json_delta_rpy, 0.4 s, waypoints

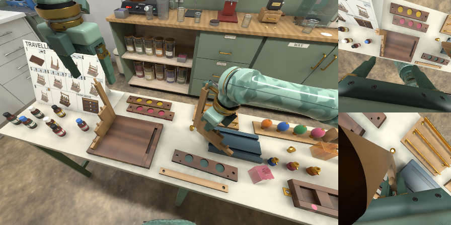R 447 -146 114, 11 9 -99, 66 -75 0, 12. L 478 204 309, 0 0 -100, -26 -97 0, 99. Base. Head 0 50. Camera 172 0 520, 64 0 -77, 0 -100 0

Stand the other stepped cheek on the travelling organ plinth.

{"right": {"position": {"x": -25.6, "y": 121.0, "z": -6.2}, "rotation": {"roll": 0.5, "pitch": 0.2, "yaw": -25.5}, "grip": 0.00}, "left": {"position": {"x": -0.1, "y": 0.2, "z": 0.0}}, "base": {"forward": 0.0, "left": 0.2, "turn_left": 0.0}}
